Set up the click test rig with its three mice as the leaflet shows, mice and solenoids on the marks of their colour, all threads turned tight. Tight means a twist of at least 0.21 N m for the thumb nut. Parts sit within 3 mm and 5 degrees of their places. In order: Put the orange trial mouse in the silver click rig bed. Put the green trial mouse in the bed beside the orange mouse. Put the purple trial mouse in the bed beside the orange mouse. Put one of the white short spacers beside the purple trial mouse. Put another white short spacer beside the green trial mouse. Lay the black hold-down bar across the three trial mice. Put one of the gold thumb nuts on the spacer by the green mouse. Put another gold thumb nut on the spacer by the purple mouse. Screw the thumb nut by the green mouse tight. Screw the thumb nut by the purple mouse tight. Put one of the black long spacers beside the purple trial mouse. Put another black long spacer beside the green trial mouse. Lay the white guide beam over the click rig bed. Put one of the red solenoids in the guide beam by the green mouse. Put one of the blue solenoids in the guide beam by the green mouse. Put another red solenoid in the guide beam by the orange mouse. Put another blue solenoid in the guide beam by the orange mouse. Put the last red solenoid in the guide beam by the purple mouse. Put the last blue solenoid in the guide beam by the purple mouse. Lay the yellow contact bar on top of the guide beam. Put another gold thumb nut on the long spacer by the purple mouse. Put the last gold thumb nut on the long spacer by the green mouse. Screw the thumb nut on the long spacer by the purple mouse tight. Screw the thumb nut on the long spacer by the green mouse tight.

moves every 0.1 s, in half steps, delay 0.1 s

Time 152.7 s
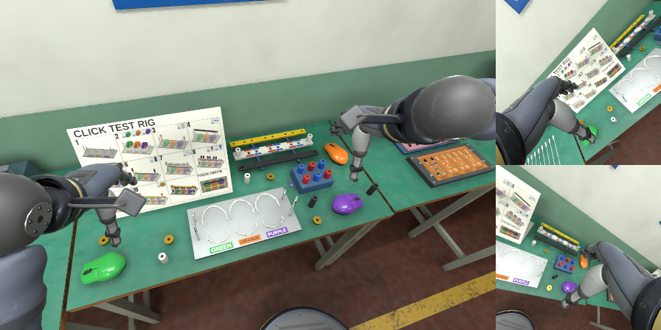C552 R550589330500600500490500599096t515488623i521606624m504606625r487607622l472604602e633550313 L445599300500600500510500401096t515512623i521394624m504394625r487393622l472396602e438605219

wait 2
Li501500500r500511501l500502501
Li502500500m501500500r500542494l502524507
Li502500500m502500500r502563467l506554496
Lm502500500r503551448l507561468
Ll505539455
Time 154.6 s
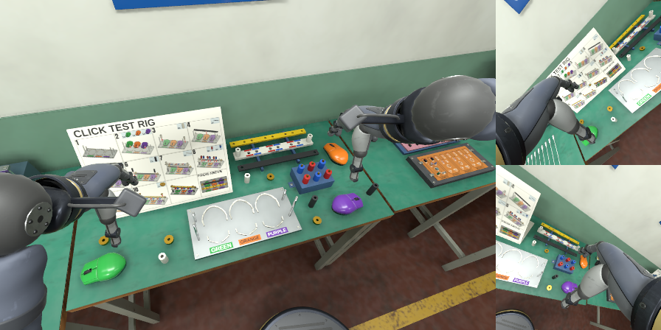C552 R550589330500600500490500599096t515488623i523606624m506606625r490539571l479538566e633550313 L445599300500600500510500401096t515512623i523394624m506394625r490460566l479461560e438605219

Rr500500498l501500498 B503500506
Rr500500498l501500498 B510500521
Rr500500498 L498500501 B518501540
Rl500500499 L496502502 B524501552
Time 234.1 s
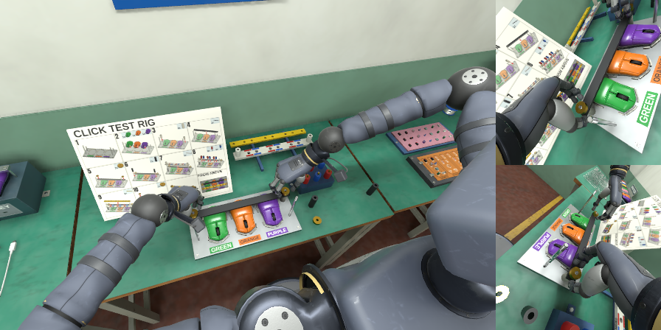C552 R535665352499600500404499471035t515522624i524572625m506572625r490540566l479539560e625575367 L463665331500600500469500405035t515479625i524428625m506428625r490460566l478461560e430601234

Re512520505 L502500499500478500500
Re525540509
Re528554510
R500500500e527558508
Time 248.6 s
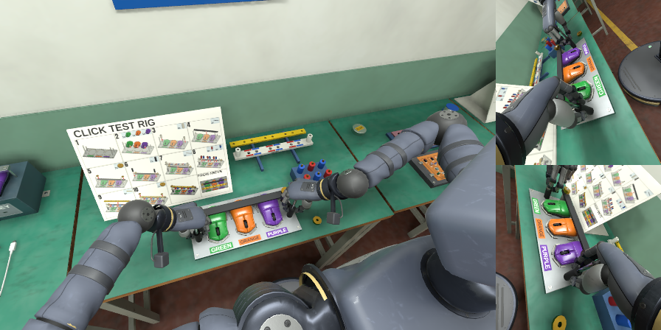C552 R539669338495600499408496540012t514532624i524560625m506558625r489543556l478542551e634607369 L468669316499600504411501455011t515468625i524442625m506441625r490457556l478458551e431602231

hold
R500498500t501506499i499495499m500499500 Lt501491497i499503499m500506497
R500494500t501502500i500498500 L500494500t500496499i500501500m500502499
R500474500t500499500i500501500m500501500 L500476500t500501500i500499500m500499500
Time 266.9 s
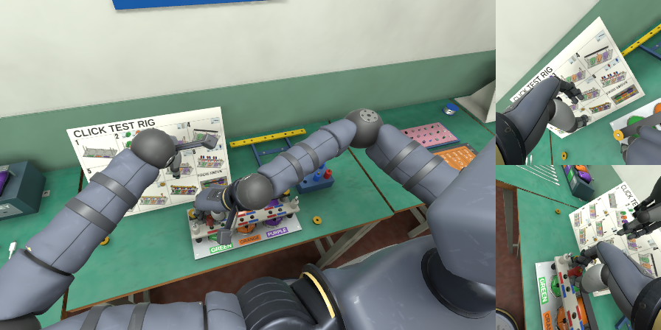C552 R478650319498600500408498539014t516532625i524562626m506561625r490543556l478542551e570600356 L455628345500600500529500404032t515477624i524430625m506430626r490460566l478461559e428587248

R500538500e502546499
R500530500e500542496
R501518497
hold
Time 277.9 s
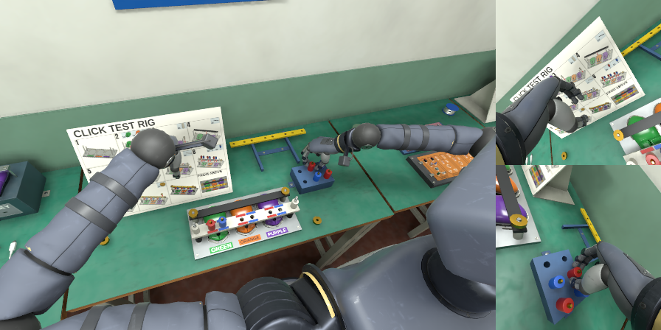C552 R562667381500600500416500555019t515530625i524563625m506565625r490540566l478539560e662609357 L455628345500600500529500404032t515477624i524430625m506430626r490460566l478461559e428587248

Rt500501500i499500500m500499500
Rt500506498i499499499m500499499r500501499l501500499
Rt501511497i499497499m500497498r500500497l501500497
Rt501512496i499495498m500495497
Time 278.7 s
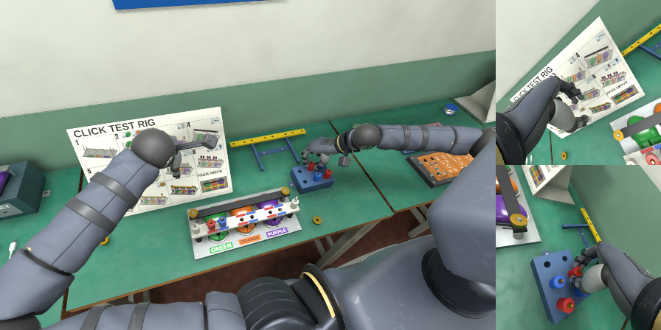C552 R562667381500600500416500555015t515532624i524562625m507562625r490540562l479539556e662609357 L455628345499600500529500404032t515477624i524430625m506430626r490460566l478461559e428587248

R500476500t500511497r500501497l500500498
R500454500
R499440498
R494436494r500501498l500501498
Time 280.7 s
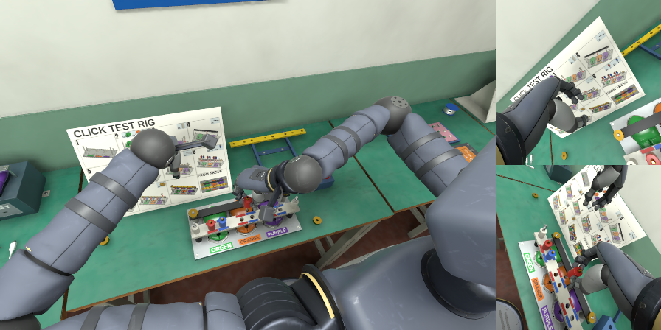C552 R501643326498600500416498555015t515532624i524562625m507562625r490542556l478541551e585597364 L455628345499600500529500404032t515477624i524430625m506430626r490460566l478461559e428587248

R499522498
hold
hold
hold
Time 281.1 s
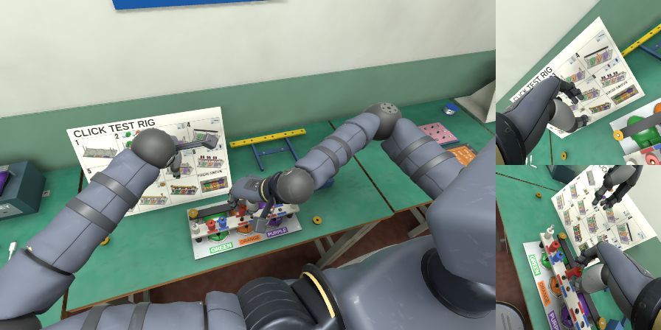C552 R500647326498600500417498555015t515532624i524562625m507562625r490542556l478541551e585599364 L455628345499600500529500404032t515477624i524430625m506430626r490460566l478461559e428587248

hold
R500502500
R500504500499498498500
R500508500
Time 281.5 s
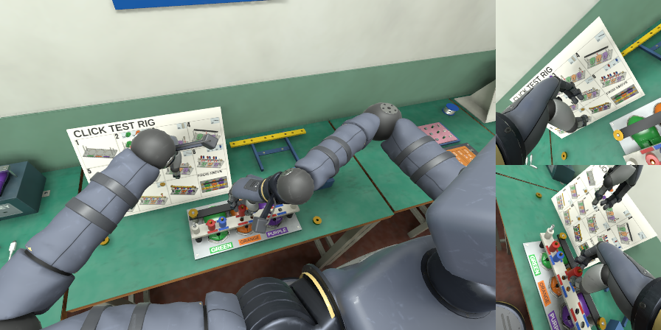C552 R500647325498600500416498555015t515532624i524562625m507562625r490542556l478541551e585599364 L455628345499600500529500404032t515477624i524430625m506430626r490460566l478461559e428587248

R500510500e500498500
R501512502
R501508502
R502504499
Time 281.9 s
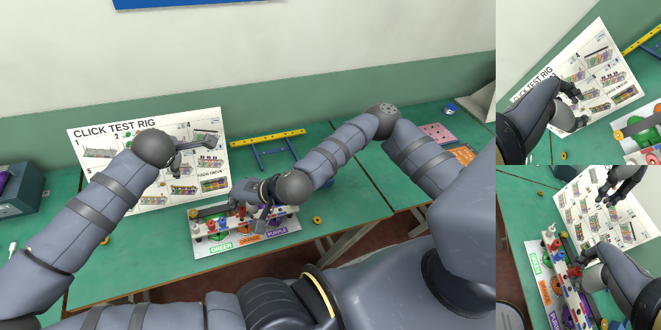C552 R500650326498600500416499554015t515532624i524562625m507562625r490542556l478541551e585599364 L455628345499600500529501404032t515477624i524430625m506430626r490460566l478461559e428587248

hold
hold
hold
R500516500
R500532500e499532498
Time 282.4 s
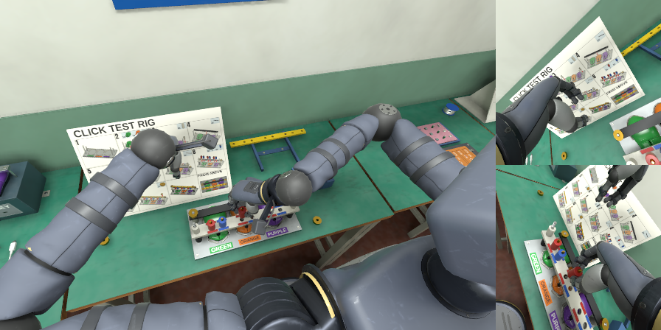C552 R500651325498600500416499554015t515532624i524562625m507562625r490542556l478541551e585600364 L455628345499600500529500404032t515477624i524430625m506430626r490460566l478461559e428587248

R500536500e500556496
R500530500e505558497
R501518502e503534496
Re502512499
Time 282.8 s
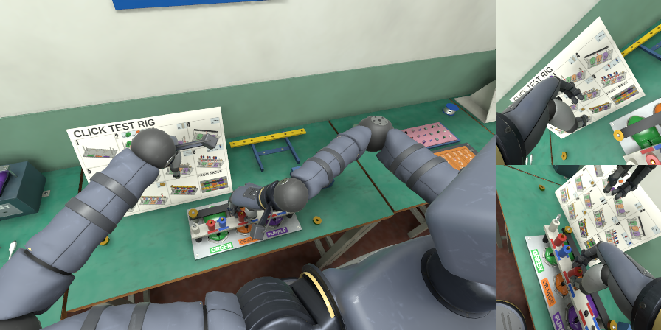C552 R500658325498600499416499554015t515532624i524562625m507562625r490542556l478541551e585609364 L455628345499600500529500404032t515477624i524430625m506430626r490460566l478461559e428587248

hold
hold
Rt501505499i500497499m499497499
R502494499t501500500i500499500m500499500
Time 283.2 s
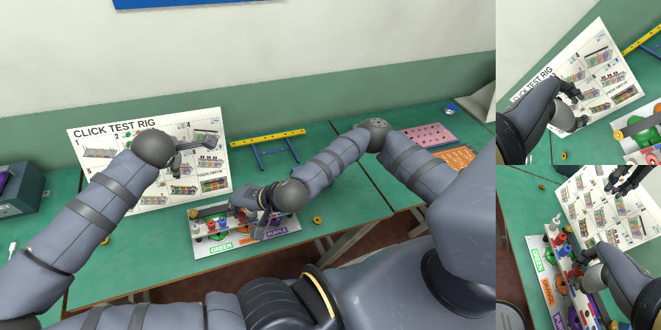C552 R500658326498600500416499554015t515532624i524562625m506562625r490542556l478541551e585611363 L455629345499600500529500404032t515477624i524430625m506430626r490460566l478461559e428587248

R502476499t500499500i500502500m500502500
R503458501t500498500i500503500m501503500
R512448509502504499500t499497500i500504500m500504500
R529448520500506500500t500496500i500505500m500504500r500499502l500499501
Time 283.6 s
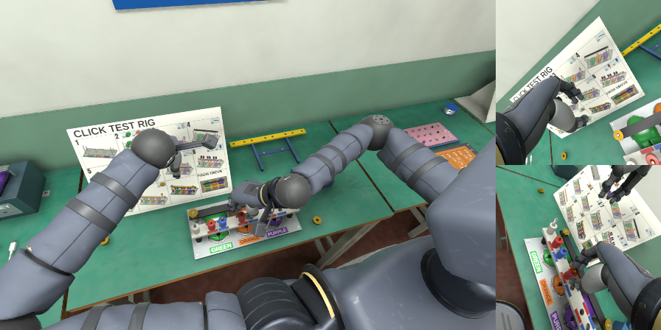C552 R501650326498600500417499555021t515529624i524565625m507565625r490542556l478541551e586607364 L455628345500600500529500404032t515477624i524430625m506430626r490460566l478461559e428587248

R557458537500510500500r500497503l501498505
R581472556499512498500t500497500i500503500m500503500r500499506l500499504e587482530
R593486565499512498500t500497500i500502500r500499504l500499503e604488527
R598496567499512498500m500502500r500499503l500499504e614498520
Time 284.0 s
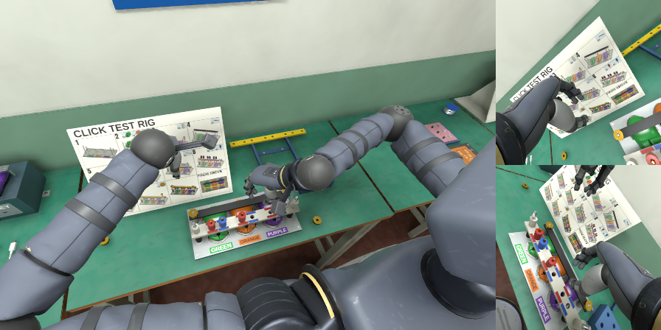C552 R514644335498600500421499561028t515526624i524569626m507569625r490540561l478540555e597604368 L455628345500600500529501404032t515477624i524430625m506430626r490460566l478461559e428587248

R600500566500514500500r500500502l501499504e623502512
R599502569500514500500r500500502
R599504569501514497500r500500502
R599508569501514497500r500500502l500500501
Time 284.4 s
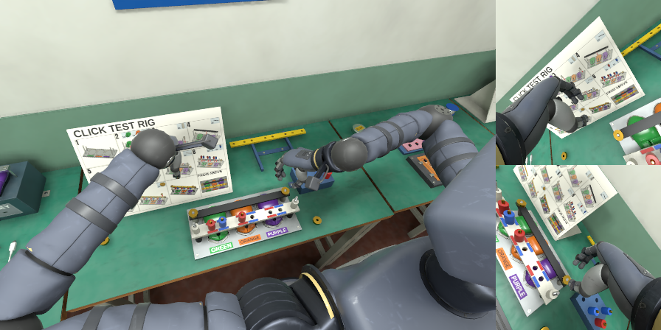C552 R538644352499600500428499570031t515524624i524570625m507570625r491540564l479539559e630604370 L455628345500600500529501404032t515477624i524430625m506430626r490460566l478461559e428588248

R597514568499514498500
R595524564499514498500e617506460
R584542557499512498500e599510457
R569556546502512499500
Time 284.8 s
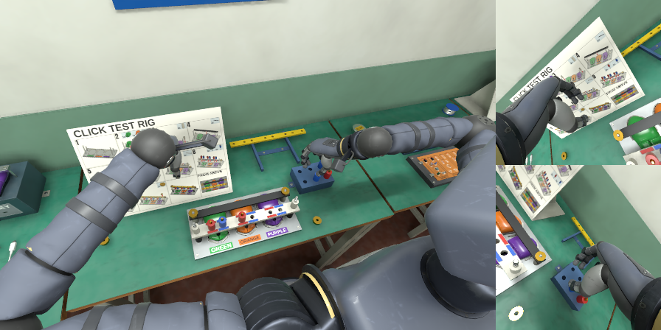C552 R558649365499600500435500576031t515524624i524570625m507570625r491540565l479539559e655606362 L455628345499600500529501404032t515477624i524430625m506430626r490460566l478461559e428587248

R544570530501510497500
R519570514499506498500t500504500i500495500m500496500
R506560506500504500500t500505500m500495500
R501542502t500505500i500494500m500495500
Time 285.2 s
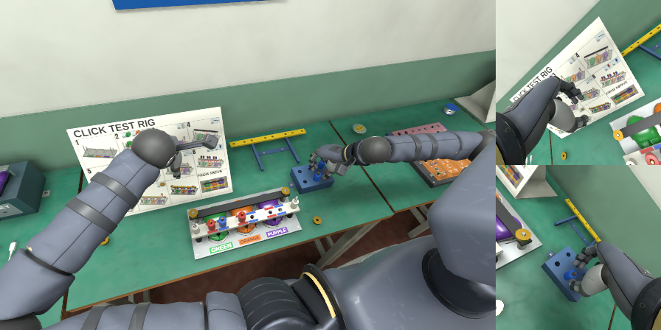C552 R565664370500600500439501580025t515527624i524566626m507567625r491540565l479539559e661613357 L455629345500600500529500404032t515477624i524430625m506430626r490460566l478461559e428587248

R500522500t500504500i500494500m500495500
Rt500504500i500494500m500495500
Rt500504500i500494500m500495500
Rt500501500i499498500m500499500
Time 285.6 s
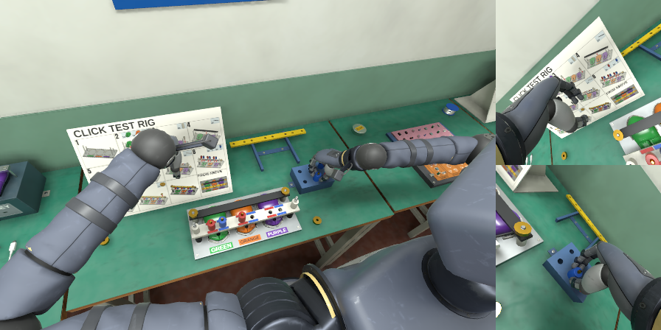C552 R565667370500600500440500580017t515530625i524561626m507562626r491540565l479539559e661615357 L455628345499600500529501404032t515477624i524430625m506430626r490460566l478461559e428587248

Rt500506499i499497499m500498499
Rt501511497i499496498m499496498r500501498l501501498
Rt501513496i499494498m499495498r500500497
Rm500495497l501500497
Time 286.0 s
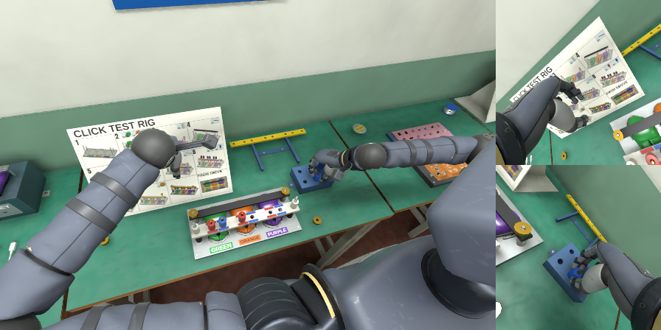C552 R565667370500600500440500580015t515531625i524560626m506562626r491540564l479539558e661615357 L455628345499600500529500404032t515477624i524430625m506430626r490460566l478461559e428587248

Rt501512496i499492498m500493497r500500497l500500497
Rr500500497
R502496499t501512497l500500498
R502476499i498494498r499500497l500501498
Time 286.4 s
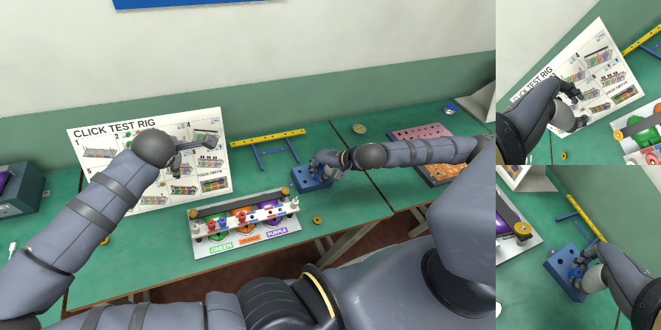C552 R565666370500600500440500580014t515531624i525559626m506561625r491540560l479539555e661615357 L455628345499600500529500404032t515477624i524430625m506430626r490460566l478461559e428587248

R500454500
R497440499r500501498l500501498e498468508
R492436493e489464513
R470438478500504500500e463470527
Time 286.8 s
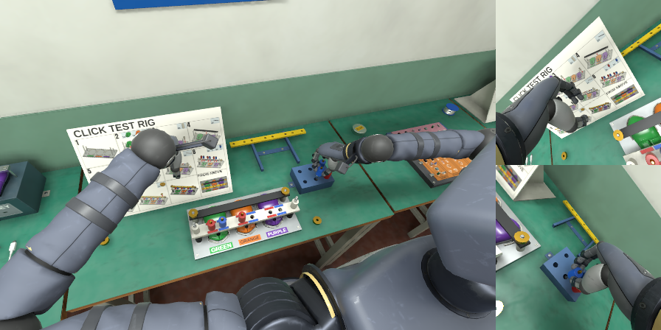C552 R565657370500600500440500580014t515531624i524559626m506561625r490540558l479541553e661611358 L455628345499600500529500404032t515477624i524430625m506430626r490460566l478461559e428587248

R447444461500506500500r499501499l500501498e426478541
R424454446500506500500e389482547
R411464435500508500500e366482547
R404472430500508500500r500501499e348484536
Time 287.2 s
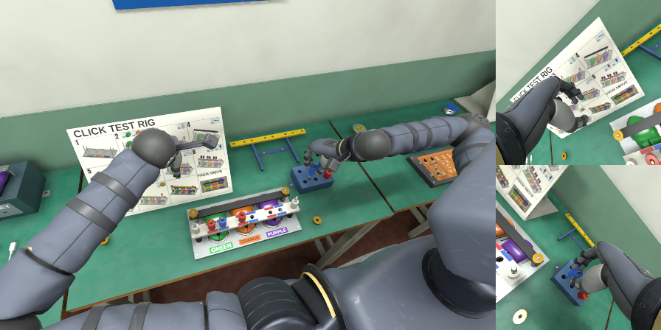C552 R552646360500600500443500582014t515531624i524559626m506561625r490541557l478542551e646605365 L455628345499600500529500404032t515477624i524430625m506430626r490460566l478461559e428587248

R404478430500508500500e348486522
R404482430501508502500e348486506
R403484428501506502500e354452492 Le500504500
R403486428501506502500e360420474
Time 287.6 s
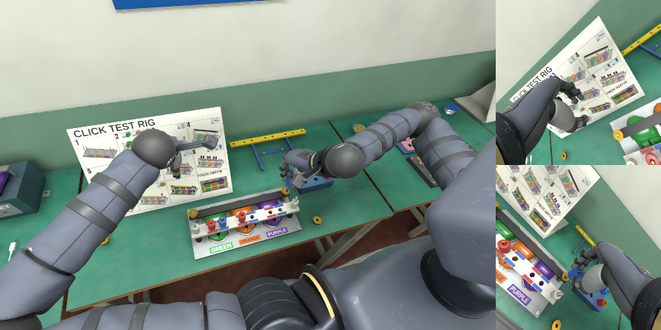C552 R531641345499600500448499586014t515531624i524559626m506561625r490542556l478542551e614602371 L455629345499600500529500404032t515477624i524430625m506430626r490460566l478461559e428588248

R406494429500508500500e370424462
R416510434500508500500e384454455
R430522447501506502500e410486461
R458532469e445514475
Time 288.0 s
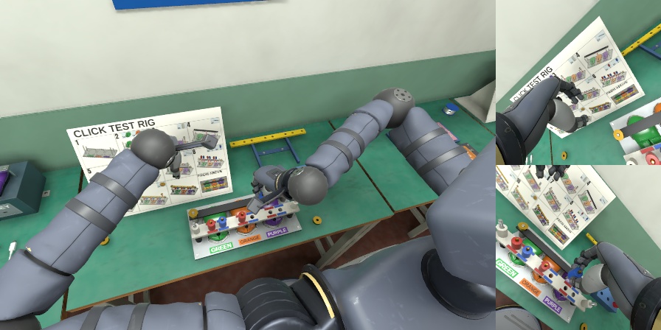C552 R511642331499600501453499588014t515531624i524559626m506561625r490542556l478542551e586588364 L455629345499600500529500404032t515477624i524430625m506430626r490460566l478461559e428587248

R484534488e477534492
R499522498e496528500
Re501516502
hold
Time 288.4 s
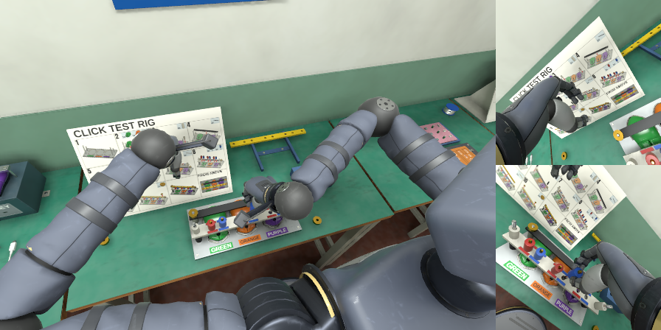C552 R507647328499600501454498589014t515531624i524559626m506561625r490542556l478542551e578593361 L455628345499600500529500404032t515477624i524430625m506430626r490460566l478461559e428588248

hold
R500500500500502500500
R500504500498502501500
R499508498
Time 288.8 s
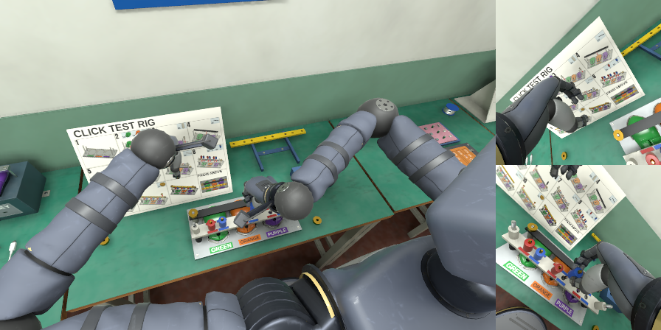C552 R507647328499600501455498589014t515531624i524559626m506561625r490542556l478542551e578593361 L455628345499600500529500404032t515477624i524430625m506430626r490460566l478461559e428587248

R499510498498500501500
R500510500
R500510500
R500508500
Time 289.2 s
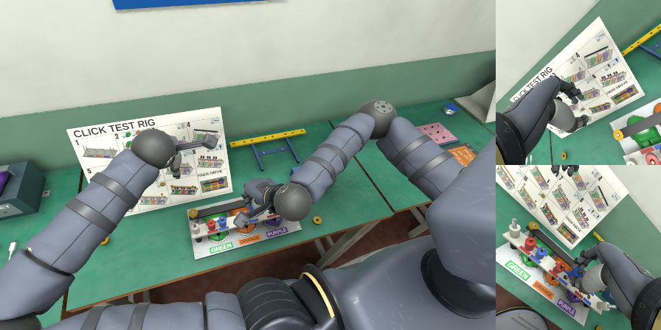C552 R507649328498600500455499589014t515531624i524559626m506561625r490542556l478542551e578595361 L455628345499600500529500404032t515477624i524430625m506430626r490460566l478461559e428587248

hold
hold
hold
R502516499
R500532500e498528501
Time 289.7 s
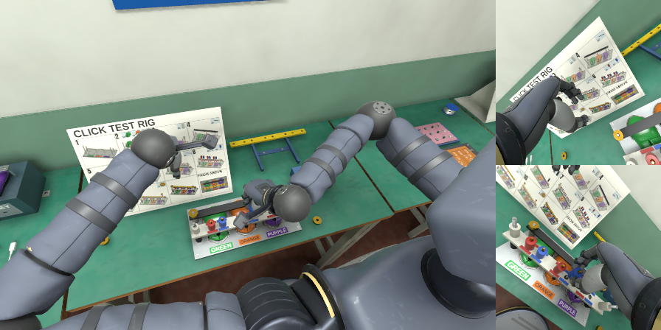C552 R507651328498600500455499589014t515531624i524559626m506561625r490542556l478542551e578596361 L455628345499600500529500404032t515477624i524430625m506430626r490460566l478461559e428587248

R500536500e499550498
R500530500e502552499
R503518501e501534497
hold
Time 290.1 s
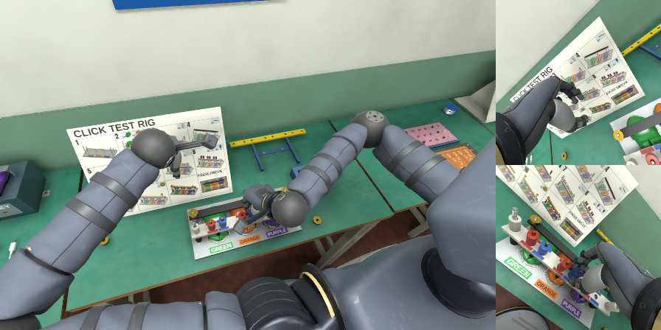C552 R507657328498600500455499589014t515531624i524559626m506561625r490542556l478542551e578604361 L455629345500600500529500404032t515477624i524430625m506430626r490460566l478461559e428587248

R500500500
hold
hold
Rt501507498i499496499m500497499
R500496500t500501500i500499500m500499500
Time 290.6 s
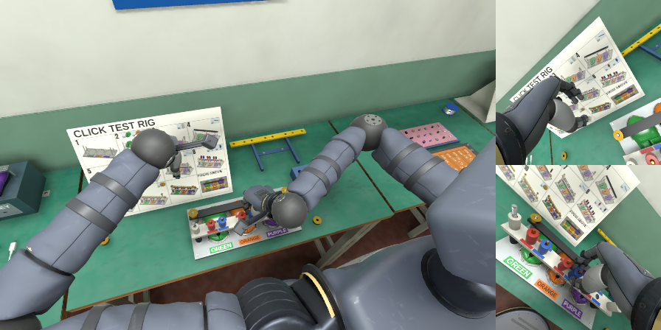C552 R507658328498600500455499589014t515531624i524559626m506561625r490542556l478542551e578606361 L455628345499600500529500404032t515477624i524430625m506430626r490460566l478461559e428587248

R502476499t500499500i500501500m500501500
R503454501t500498500i500503500m500503500
R511438508500492500500t500497500i500504500m500504500e515454510
R525432516499482498500t500495500i500509500m500506500r500499502l500499501e540428519
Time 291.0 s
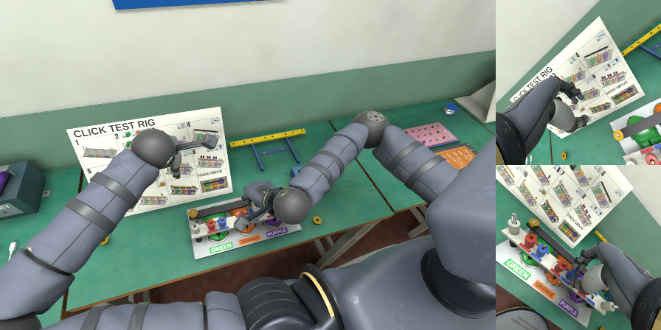C552 R507651328498600500454499589019t515529625i524561626m506564625r490542556l478542551e578603361 L455629345500600500529500404032t515477624i524430625m506430626r490460566l478461559e428587248

R551444534500476500500t500497500m500504500r500500504l500499504e580440533
R575462550500472500500t500499500i500504500m500501500r500499503l500499503e615468539
R591486562499468498500t500498500i500502500m500502500r500499506l501499505
R601504568499466498500l500500503
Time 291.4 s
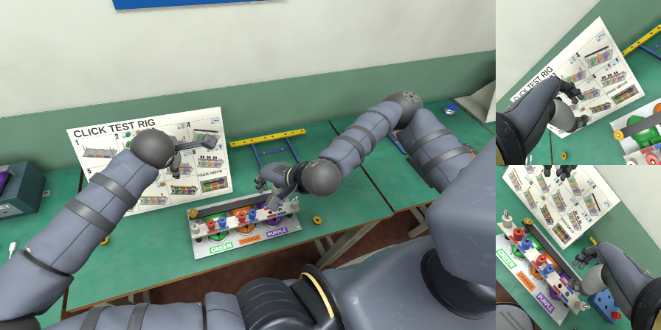C552 R522641338499600500436499577028t515525625i524569626m506568626r490541561l478540555e603592369 L455628345500600500529500404032t515477624i524430625m506430626r490460566l478461559e428587248

R603514567500466500500t500499500r500500504l500500503
R601520568500468500500r500500502e679518488
R601522568499468498500r500500502l500500502 Le501498502
R601522568499466498500
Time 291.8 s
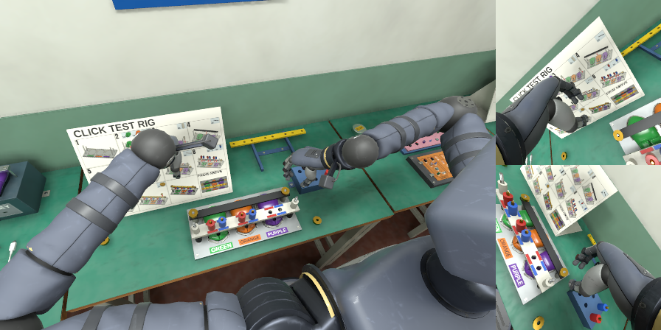C552 R542645351499600500421500561031t515524625i524569626m506570626r490540565l478540558e632596369 L455629345500600500529501404032t515477624i524430625m506430626r490460566l478461559e428588248

R601526568500466500500l501500501
R601532568500466500500l501499501
R595538564502468499500
R585546558502470499500
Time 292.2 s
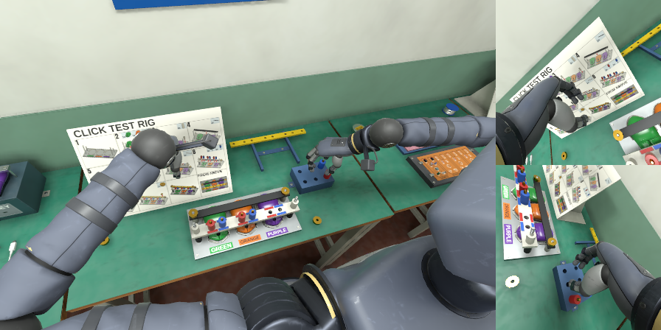C552 R563650365500600499408500539031t515524625i524570626m506570626r490540566l479540559e664599356 L455628345500600500529501404032t515477624i524430625m506430626r490460566l478461559e428587248

R560556542502474499500
R533562523502482499500t500505500i500493500m500495500
R512556509500490500500t500506500m500494500
R504542503t500506500i499492500m500494500
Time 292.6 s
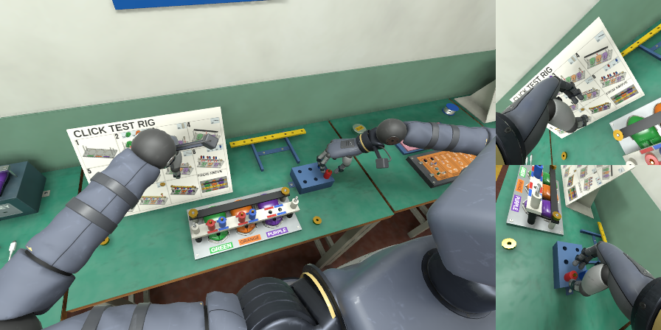C552 R575663372500600500403500524025t515526625i524566626m506568626r490540566l479539559e675604348 L455628345499600500529500404032t515477624i524430625m506430626r490460566l478461559e428587248

R500522500t500505500i499492500m500494500
R499506498502500499500t500505500i500492500m500494500
Rt500502499i500497499m500499499
Rt501507498i499497498m500498498
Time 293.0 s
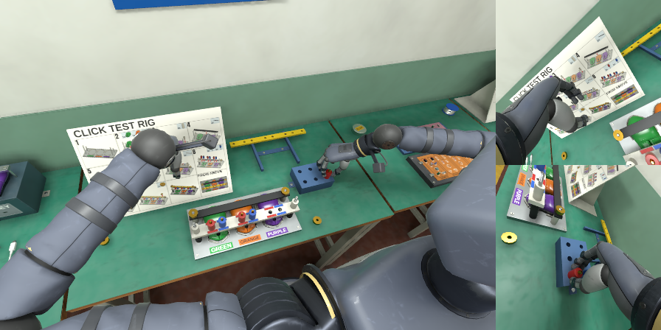C552 R575667373500600500403500523016t514529625i524559627m506562626r490540566l479539559e674606348 L455628345499600500529501404032t515477624i524430625m506430626r490460566l478461559e428587248

Rt502512496i499496497m500497497r500500497l500500497
R500500500t502514496i499494498m500495498l501500497
Ri499493498r500500497
Rt501512497m500494498r500500497l501501498
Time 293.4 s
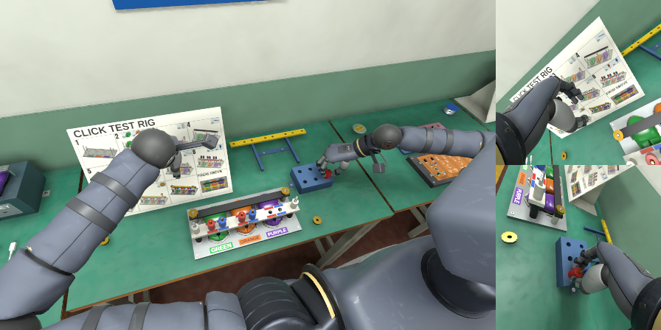C552 R575667373500600500403500523014t515532624i524560626m506562625r490540563l479539557e674606348 L455628345499600500529500404032t515477624i524430625m506430626r490460566l478461559e428587248

Rl500500498
Rr500500497l500500498
R500496500r500500497l500500498
R500476500e500486500
